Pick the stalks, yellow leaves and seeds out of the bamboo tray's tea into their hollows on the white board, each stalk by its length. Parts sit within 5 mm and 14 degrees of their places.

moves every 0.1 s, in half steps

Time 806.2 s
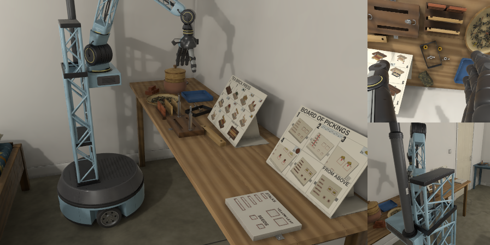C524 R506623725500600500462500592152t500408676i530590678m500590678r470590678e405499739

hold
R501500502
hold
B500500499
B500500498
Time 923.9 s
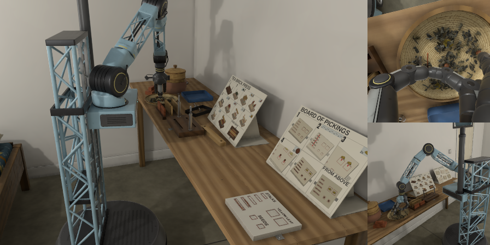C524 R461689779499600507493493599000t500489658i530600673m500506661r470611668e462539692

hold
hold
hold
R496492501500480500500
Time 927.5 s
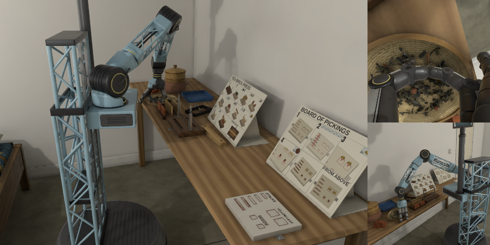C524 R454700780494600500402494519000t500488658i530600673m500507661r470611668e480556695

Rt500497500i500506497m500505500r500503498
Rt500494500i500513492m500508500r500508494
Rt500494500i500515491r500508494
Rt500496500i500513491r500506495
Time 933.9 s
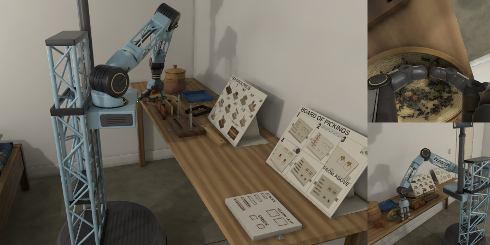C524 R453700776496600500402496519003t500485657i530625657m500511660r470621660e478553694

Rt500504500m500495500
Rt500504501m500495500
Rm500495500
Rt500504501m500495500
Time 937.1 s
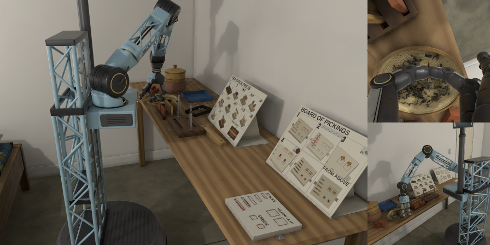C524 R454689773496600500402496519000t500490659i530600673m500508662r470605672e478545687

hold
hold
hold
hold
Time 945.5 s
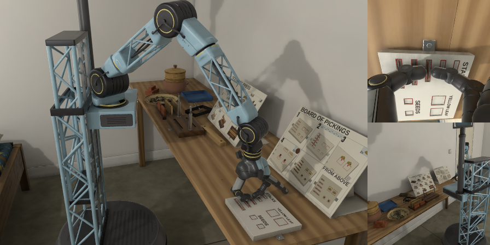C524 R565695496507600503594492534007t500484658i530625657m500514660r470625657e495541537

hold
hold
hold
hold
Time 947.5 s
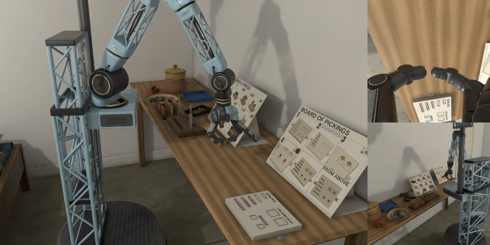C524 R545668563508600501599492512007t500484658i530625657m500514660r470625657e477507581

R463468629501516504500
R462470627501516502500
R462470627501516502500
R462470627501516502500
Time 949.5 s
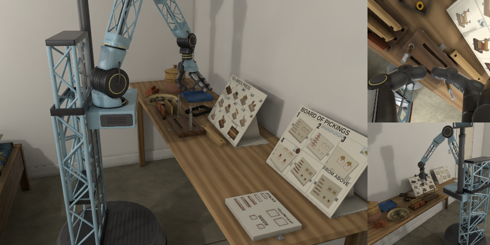C524 R507651696505600497587494451007t500484658i530625657m500514660r470625657e450498636

R461524629502516499500
R462528627502516499500
R462532627502516501500
R462536625502516501500
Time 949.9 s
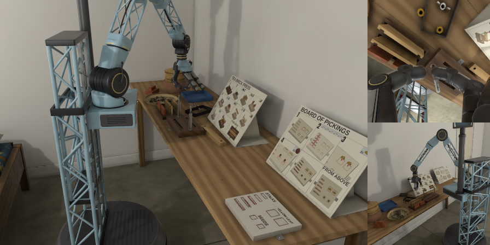C524 R499657722504600497580495441007t500484658i530625657m500514660r470625657e453505654

R464538624502516499500
R462540625502514499500
R461540623502514499500
R463542622502514499500
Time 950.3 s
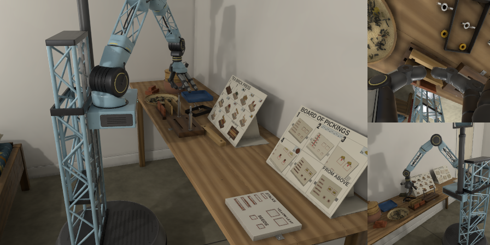C524 R492665748504600496573495432007t500484658i530625657m500514660r470625657e452516673

R464542624502512499500e500564581
R464542624504512501500e497568580
R467542619504510501500e492570577
R466540615502510499500e487574574
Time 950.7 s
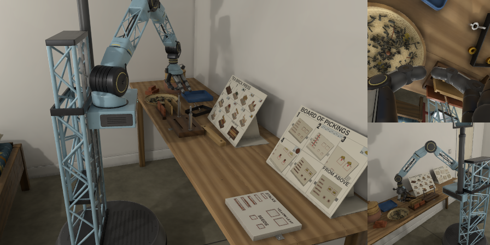C524 R484674774503600496568495427007t500484658i530625657m500514660r470625657e451531690

R469538604502508499500
R474536592502508499500
R479534574504506499500
R482534563504504499500
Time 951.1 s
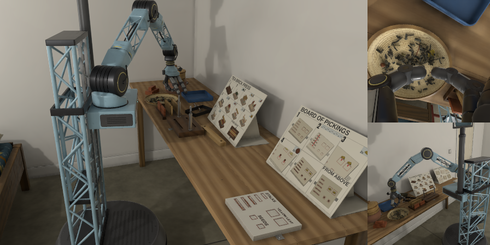C524 R479682792503600496564495423007t500484658i530625657m500514660r470625657e449546703

R488530545502502499500
R493526529502502499500
R497516513
hold
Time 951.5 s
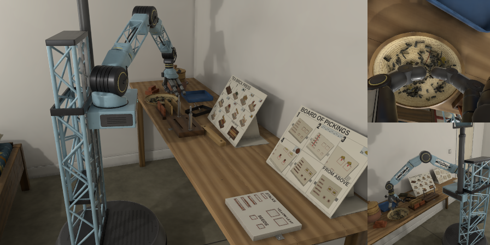C524 R477687798503600497563495422007t500484658i530625657m500514660r470625657e448553708

hold
hold
hold
hold
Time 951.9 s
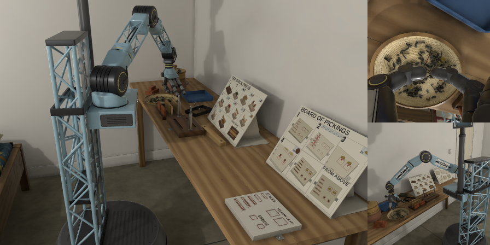C524 R477686798503600497563496422007t500484658i530625657m500514660r470625657e448553708

hold
hold
hold
hold
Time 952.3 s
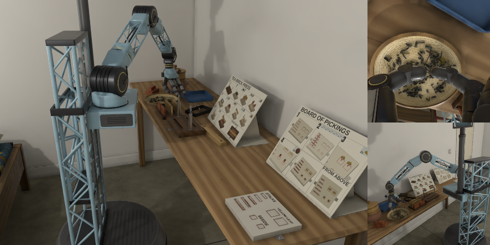C524 R477686798503600497563496422007t500484658i530625657m500514660r470625657e448553708

hold
hold
hold
hold
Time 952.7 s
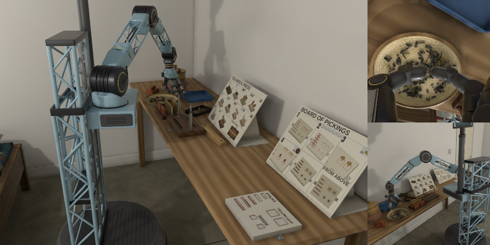C524 R477686798503600497563496422007t500484658i530625657m500514660r470625657e448553708

hold
hold
hold
hold
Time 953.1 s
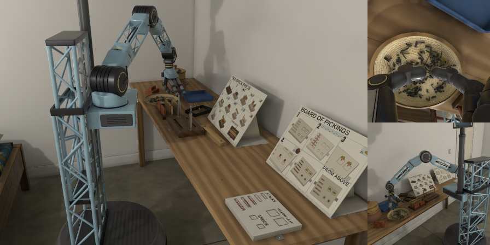C524 R477686798503600497563496422007t500484658i530625657m500514660r470625657e448553708

R504518501
R508538500
R508552500
R504546501
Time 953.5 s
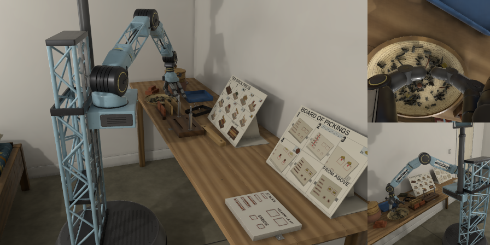C524 R479694798503600497563496422007t500484658i530625657m500514660r470625657e449557710

R502532499
R502522499
R500516500
R500512500
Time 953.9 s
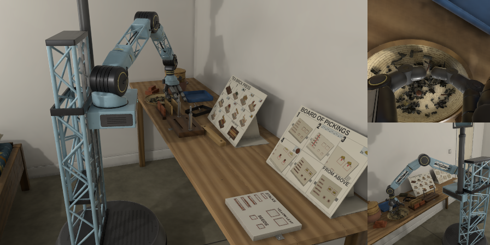C524 R479699798503600497563496422007t500484658i530625657m500514660r470625657e449560711

R499508498
R499506498
hold
R500504500
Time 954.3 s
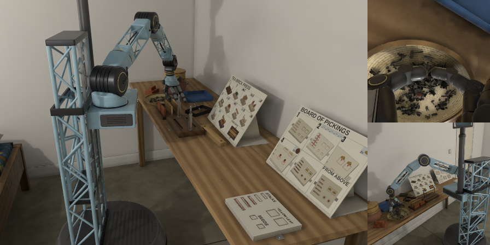C524 R479699798503600497563496422007t500484657i530625657m500514660r470625657e449561712

hold
hold
hold
hold
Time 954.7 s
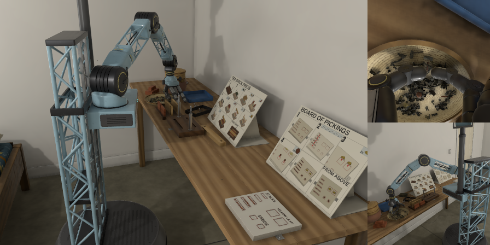C524 R479699798503600497563496422007t500484657i530625657m500514660r470625657e449561712

hold
hold
Rt500499501
Rt500498502
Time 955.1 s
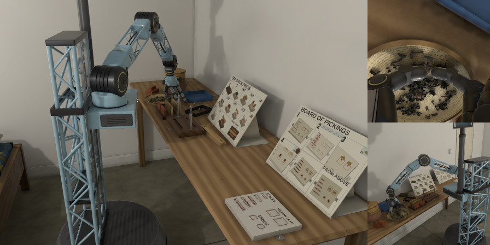C524 R479699798503600497563496422007t500484657i530625657m500514660r470625657e449561712

hold
hold
hold
R499504498t500503501m500497500
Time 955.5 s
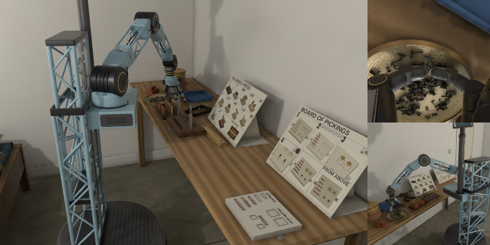C524 R479699798503600497563496422007t500484657i530625657m500514660r470625657e449561712

R499506498t500504500m500495500
hold
Rt500504500m500495500
Rt500503501m500495500
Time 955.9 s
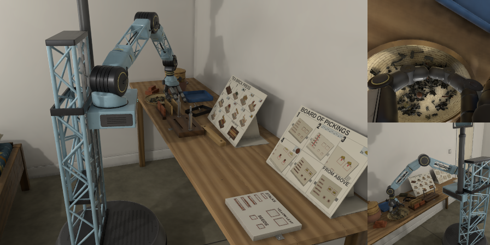C524 R479700798503600498563496422000t500488657i530625657m500509660r470625657e449561712

Rt500503501
Rt500503501m500495500
Rt500504501m500495500
R501500498t500500499m500498499r500500501
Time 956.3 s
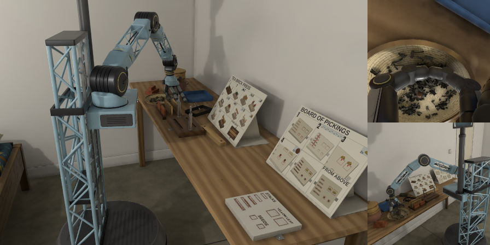C524 R479699798503600498563496422000t500490658i530625657m500507661r470625656e449561712

R501494498t500503498i500497502m500494496r500496504
R501486498i500495504r500493506
R500476500i500493506m500494497
R500468500i500492506r500497503
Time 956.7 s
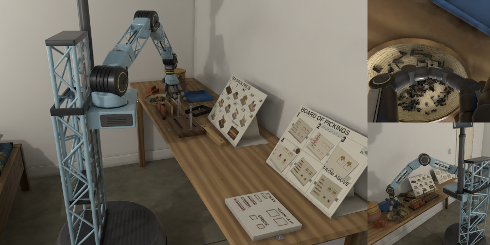C524 R479696798503600497563496422000t500489658i530619662m500506660r470616665e449559711

R500464500i500492506
R500462500i500494504r500501499
R498464501i500495503
R500478500r500498501
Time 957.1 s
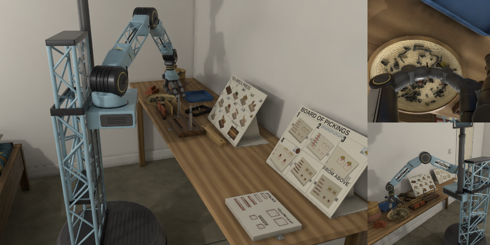C524 R479689798503600497563496422000t500489658i530611667m500506660r470616664e448555709

R499492498r500497502
Ri500499501r500496503
Rr500496503
hold
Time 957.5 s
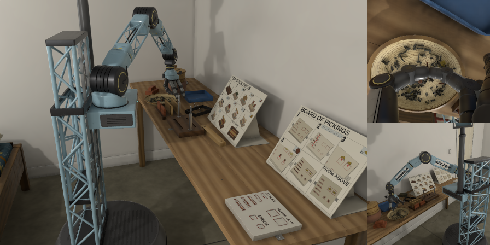C524 R479688798503600497563496422000t500489658i530609668m500506660r470612667e448554709

hold
hold
hold
hold
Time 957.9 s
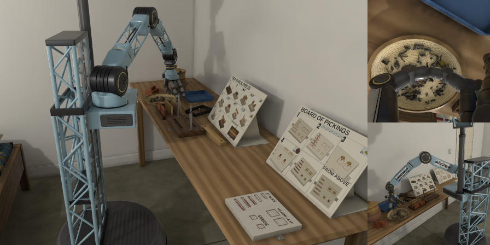C524 R479689798503600497563496422000t500489658i530609669m500506660r470611668e448554709

hold
hold
hold
hold
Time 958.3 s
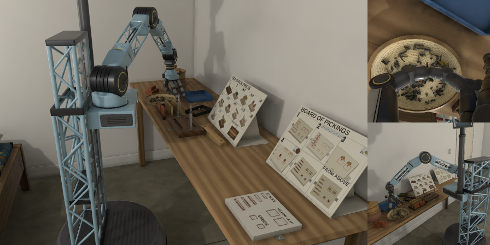C524 R479689798503600497563496422000t500489658i530609669m500506660r470611668e448554709

hold
hold
hold
hold
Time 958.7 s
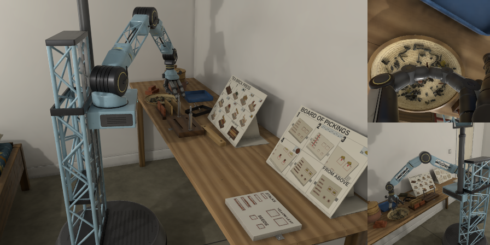C524 R479689798503600497563496422000t500489658i530609669m500506660r470611668e448554709

hold
hold
hold
hold
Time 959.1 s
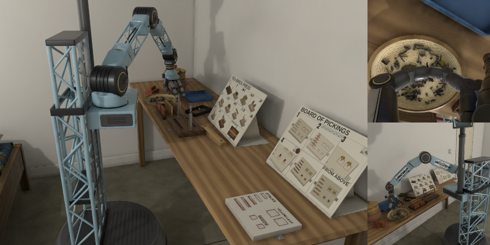C524 R479689798503600497563496422000t500489658i530609669m500506660r470611668e448554709

R504480491
R508462477i500499501
R516452452500498500500i500498501r500499501
R523458427500496500500i500496502r500498501
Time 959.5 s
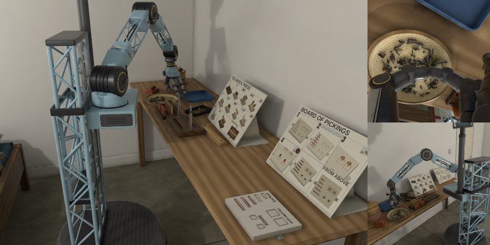C524 R481682791503600497564496423000t500489658i530608670m500506660r470610668e448548705

R532458404500492500500i500496502
R535456387498490501500i500496503r500498501e525418427
R538456375498490501500i500497502m500495497r500496502
R539460373498490501500
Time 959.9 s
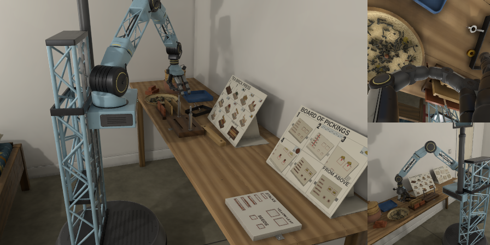C524 R488673768504600498569496427000t500489658i530603672m500506660r470606671e452531690

R539460373498488501500r500496502
R539460373498488501500i500500499
R541460372498488501500
R541460372498486501500i500502499
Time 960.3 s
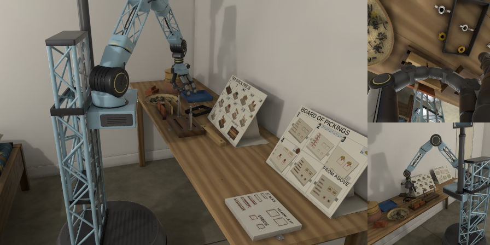C524 R496665741504600499575496434000t500489658i530602672m500506660r470604672e455517672

R541460372498486501500
R541464372496486499500r500501500
R541468372496484499500
R541470372498484501500
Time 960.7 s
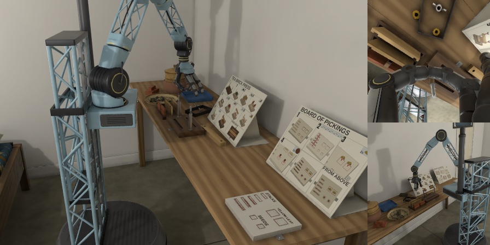C524 R505658715505600498582495442000t500489658i530604672m500506660r470605672e455506654

R543474370498484501500
R542478368498484501500
R541484370498484501500
R543488370498484501500
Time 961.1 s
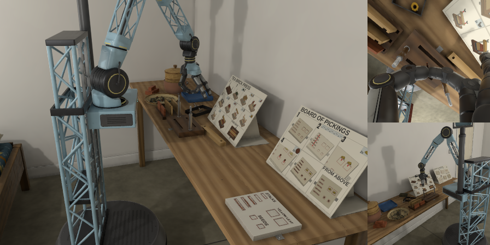C524 R513654688505600499588495452000t500489658i530604672m500506660r470605672e454500637

R542494368498484499500
R542496368498482499500
R542500368498482499500
R544502367498484501500
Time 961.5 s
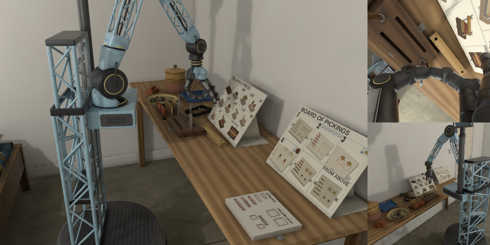C524 R521654660506600499593494464000t500489658i530604672m500506660r470605672e454496625

R542506368498484501500
R542508368499482498500
R540512368499482498500
R542514368499482498500
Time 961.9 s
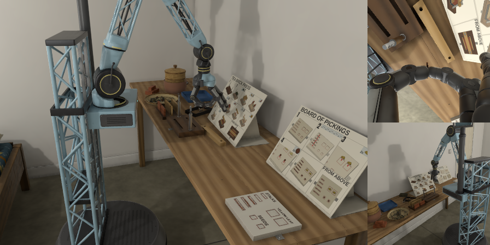C524 R530656633506600500597494476000t500489658i530604672m500506660r470605672e457496615

R543518370498484501500
R543520370498484499500
R543524370498484499500
R541526370499482498500
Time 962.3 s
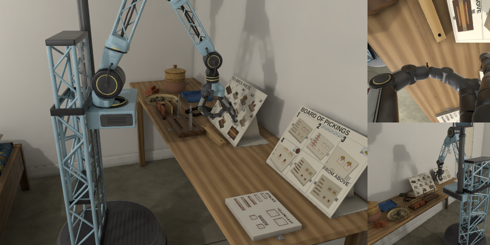C524 R539660606506600500599494488000t500489658i530604672m500506660r470605672e464498606

R541526370499484498500
R541526370499484498500
R541526370498484499500
R543526370499484498500
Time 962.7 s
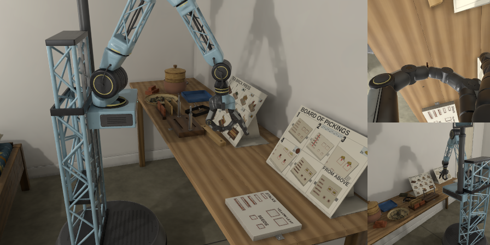C524 R547666579506600501600494500000t500489658i530604672m500506660r470605672e474503592

R543526370499486498500e540532418
R541526370499486498500e535536416
R541526370499488498500
R541526370499488498500
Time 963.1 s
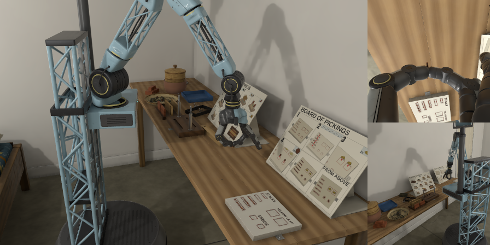C524 R555671552506600502599493510000t500489658i530604672m500506660r470605672e482511575

R541526370499488498500
R541528370499488498500
R541528370498488499500
R539528373498490499500
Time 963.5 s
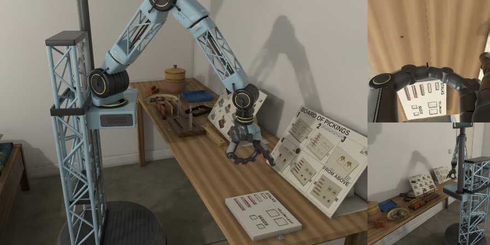C524 R563677525506600502598494519000t500489658i530604672m500506660r470605672e488521558

R538530382499492498500
R534534391499492496500
R530538407
R525540425498496499500
